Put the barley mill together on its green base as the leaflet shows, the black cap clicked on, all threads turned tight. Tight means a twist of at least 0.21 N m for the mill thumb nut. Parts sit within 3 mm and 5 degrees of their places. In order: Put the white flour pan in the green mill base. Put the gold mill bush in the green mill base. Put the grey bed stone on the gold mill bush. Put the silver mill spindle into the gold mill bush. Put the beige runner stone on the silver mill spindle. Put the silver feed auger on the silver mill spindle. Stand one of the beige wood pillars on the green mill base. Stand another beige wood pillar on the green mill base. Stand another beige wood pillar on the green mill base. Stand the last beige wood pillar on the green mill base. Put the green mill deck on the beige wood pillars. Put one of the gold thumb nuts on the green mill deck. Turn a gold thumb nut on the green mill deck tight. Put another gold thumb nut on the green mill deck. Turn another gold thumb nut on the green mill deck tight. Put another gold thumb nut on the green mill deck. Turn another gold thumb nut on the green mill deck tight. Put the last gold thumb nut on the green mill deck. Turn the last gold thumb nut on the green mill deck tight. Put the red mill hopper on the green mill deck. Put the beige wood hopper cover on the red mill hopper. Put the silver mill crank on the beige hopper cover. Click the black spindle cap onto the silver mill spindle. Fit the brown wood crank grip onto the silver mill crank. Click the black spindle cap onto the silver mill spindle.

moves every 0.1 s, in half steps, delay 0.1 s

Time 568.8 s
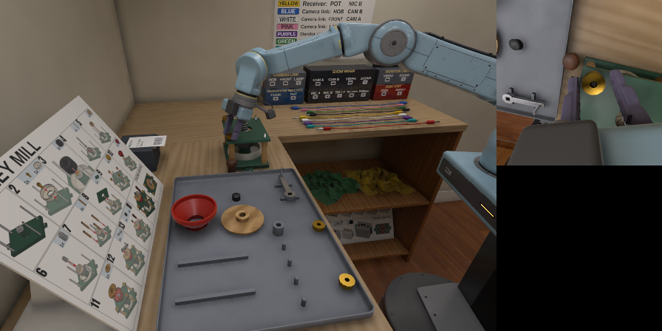C530 R487588436473594478438500579036e581524437

R503500510500474500500
hold
hold
R497500495500522500497
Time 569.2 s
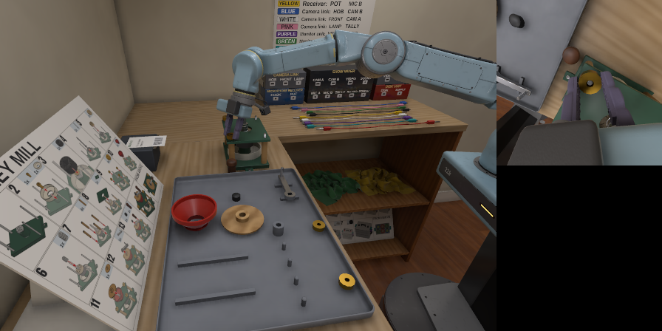C530 R487588437477594473424500565026e579532442

R494500494500556500500e506448469
R490500494500578500500e508440448
R489500497500584500500e505456443
R490500499500586500500
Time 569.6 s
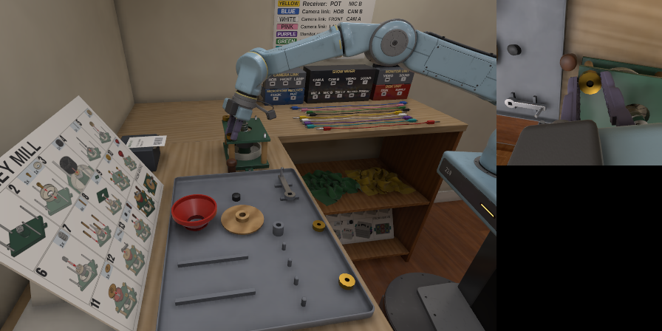C530 R486588437468594485457500591026e581524437

R488500500500586500500
R489500501500586500500
R490500503500588500500
R491500505500588500500
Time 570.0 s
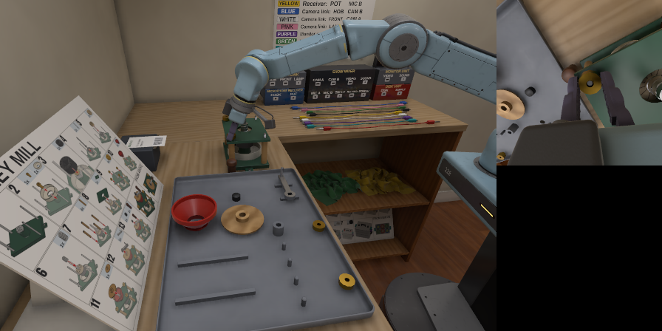C530 R484588437466594504512500599026e580522424

R490500508500588500510
R493500504501560502500
R497500502501524502500
hold
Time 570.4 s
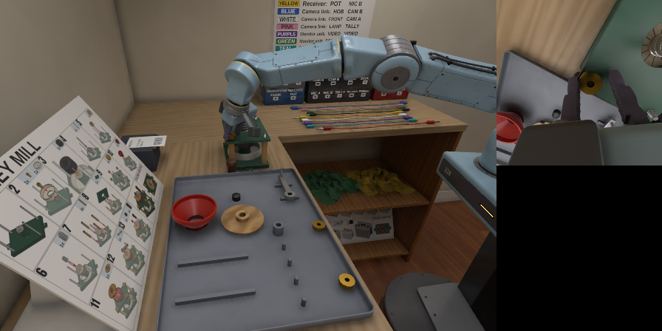C530 R482588438474594523565500576036e576533417

R500500500500498500500
R503500496500468500500
R504500491500430500500
R508498489500414500500
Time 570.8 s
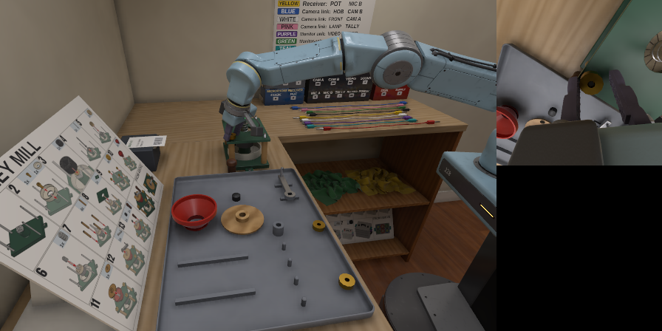C530 R483589438471594518552500585036e577531417

R509500491500410500500
R512498493498412501500
R512498498498414501500
R513500502500416500500
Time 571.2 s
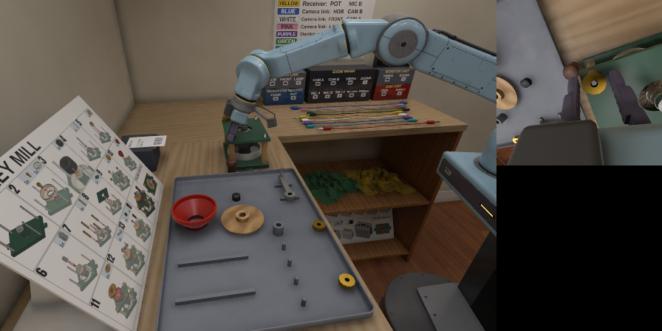C530 R485588436466594496489500599036e580521426

R511502503500416500500
R507500505498418501500e495548557
R507500508498426501488e491562550
R505500509500458500500e494544526
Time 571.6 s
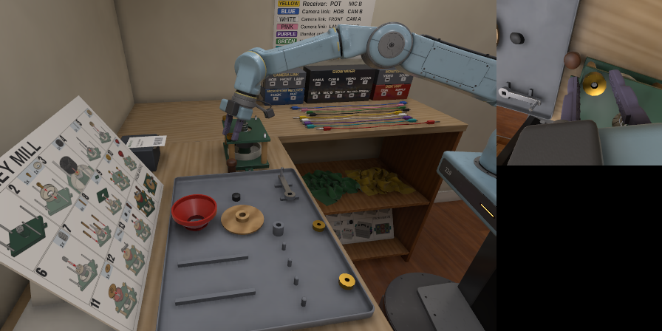C530 R487588436474594476433500574035e580526439

Re497516506
R501498497
R501500497500508500500
R495500496500538500496e507462480
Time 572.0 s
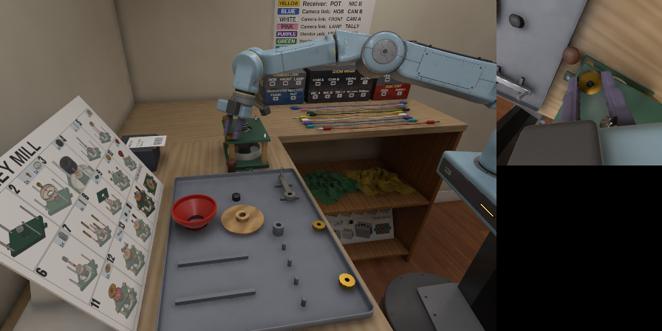C530 R487588437477594473425500566026e579532442

R492500493500570500500e508442457
R490498494500584500500e506446444
R489498497500584500500
R490498499500586500500
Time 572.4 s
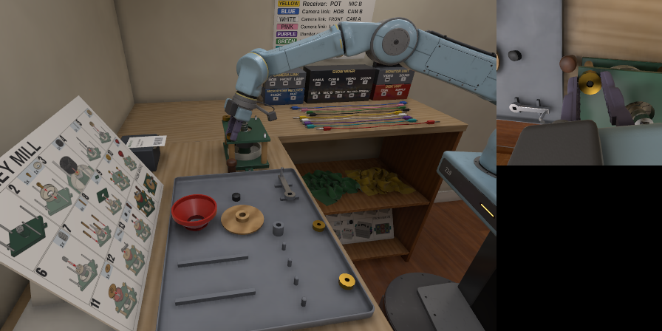C530 R486589437468594487464500593026e581523435

R489498501500588500500
R489498501500590500500
R490498503500588500500
R489498506501590502500
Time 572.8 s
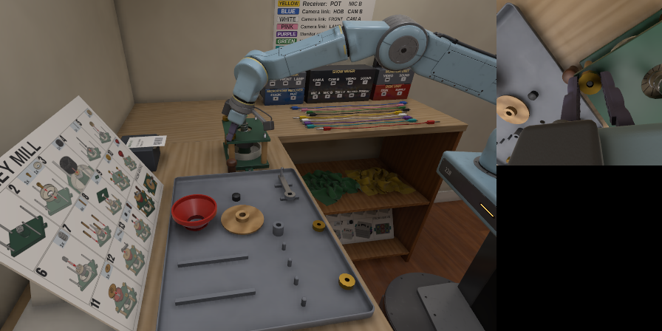C530 R484589437467594510528500596026e580522423

R492498507501574502500
R495498503501540502500
hold
hold
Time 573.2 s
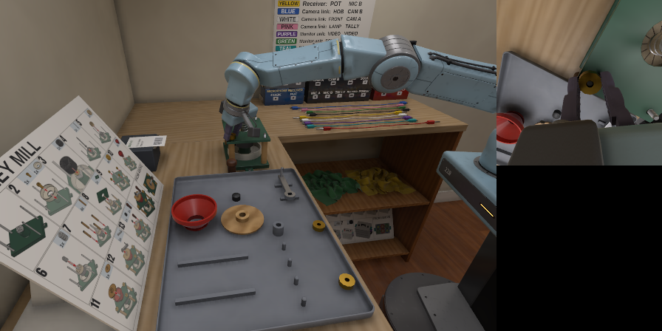C530 R482589438474594523565500576026e576533417

R500498500501502502511
hold
hold
R498500501
